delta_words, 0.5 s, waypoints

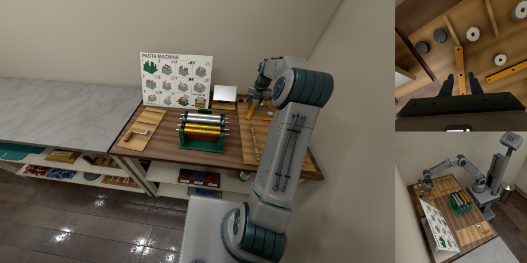R 325 486 617, 0 100 0, 87 0 -49, 35. Base. Camera 538, 0 75 66, 100 0 0

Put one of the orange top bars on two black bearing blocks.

R left 3 down 28 near 4 tipaway 0 B500500500
